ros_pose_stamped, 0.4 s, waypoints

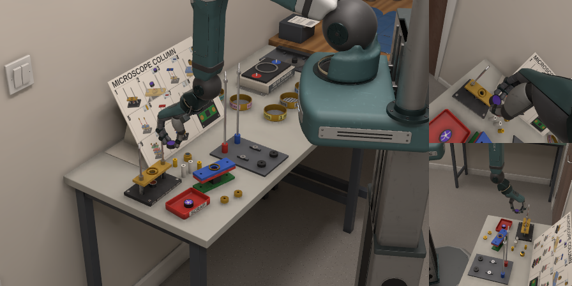R 499 -234 180, 1 -1 -100, 87 -49 1, 21, tips 15 28 124, 24 65 125, 7 64 125. Base. Camera 172 1423 1220, 10 -84 -53, -99 -12 0
pose: {position: {x: 0.4990, y: -0.2336, z: 0.1799}, orientation: {x: 0.864, y: 0.503, z: 0.002, w: 0.007}}
gripper: {position: 0.0211}
thumb: {thumb_x: 0.0152, thumb_y: 0.0282, thumb_z: 0.1239}
index: {index_x: 0.0239, index_y: 0.0647, index_z: 0.1252}
middle: {middle_x: 0.0065, middle_y: 0.0640, middle_z: 0.1247}
base: {forward: 0.0000, left: 0.0000, turn_left: 0.000}

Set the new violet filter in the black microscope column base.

pose: {position: {x: 0.5551, y: -0.2446, z: 0.1408}, orientation: {x: 0.857, y: 0.515, z: 0.004, w: 0.008}}
gripper: {position: 0.0061}
thumb: {thumb_x: 0.0162, thumb_y: 0.0380, thumb_z: 0.1213}
index: {index_x: 0.0229, index_y: 0.0590, index_z: 0.1236}
middle: {middle_x: 0.0064, middle_y: 0.0604, middle_z: 0.1233}
